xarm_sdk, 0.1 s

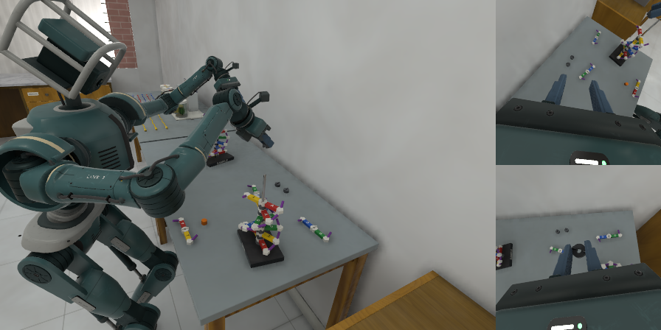R 581 41 1110, 56 45 -69, 62 -78 0, 24. L 479 413 1131, 55 -46 -70, -64 -77 0, 44. Base. Camera 513 -737 1429, 1 89 -46, 100 0 4
right.set_servo_cartesian([581.3, 41.5, 1109.7, 180.0, -46.0, 38.5])
right.set_gripper_position(185)
left.set_servo_cartesian([479.2, 412.7, 1131.4, 179.9, -45.8, -39.7])
left.set_gripper_position(343)
base.move(0.0, 0.0, 0.0)

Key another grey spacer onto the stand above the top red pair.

right.set_servo_cartesian([581.4, 41.5, 1109.4, 180.0, -46.0, 38.5])
right.set_gripper_position(116)
left.set_servo_cartesian([479.3, 412.5, 1131.5, 179.9, -45.8, -39.7])
base.move(7.8, -25.8, -1.1)
